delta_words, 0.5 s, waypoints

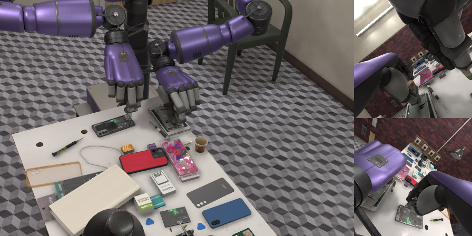R -96 1024 1295, 0 100 -6, 38 -5 -93, 0, tips 28 69 217, 42 91 219, 11 92 219, -18 75 98, -39 73 89. L 94 1067 1246, 25 78 -57, -31 62 72, 12, tips 29 -54 196, 30 -110 198, 11 -76 130, -17 -70 116, -37 -69 104. Camera 1126, 5 64 77, 100 -8 0

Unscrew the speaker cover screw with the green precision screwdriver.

R left 4 down 2 tipaway 1 ccw 34 tipright 1t500509497i499495498m500496498r499500500l501500500 L right 0 close 1t500500500i500500500m500500500r500500500l500500499
